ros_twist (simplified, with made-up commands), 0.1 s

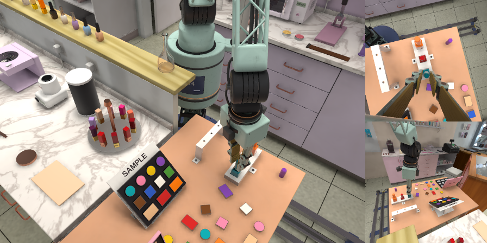R 665 220 96, -6 8 -99, 78 62 0, 27. Base. Camera 1231 106 854, -68 -9 -72, -15 99 1

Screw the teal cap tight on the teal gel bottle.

twist: {linear: {x: 0.006, y: 0.003, z: 0.005}, angular: {x: -0.09, y: -0.12, z: -0.01}}
gripper: {position: 0.027}
cmd_vel: {linear: {x: 0.000, y: 0.000}, angular: {z: 0.00}}
